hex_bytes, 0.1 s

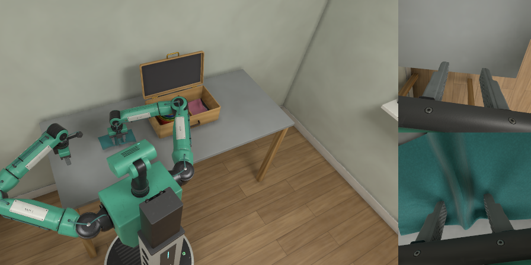R -344 1479 1191, 0 100 0, 91 0 42, 53. L -541 1312 915, 1 100 1, 42 0 -91, 44. Base. Camera 2293, 8 75 66, 99 -11 0

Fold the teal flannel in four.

80080080080080080092C8008008008008008009A2800800800
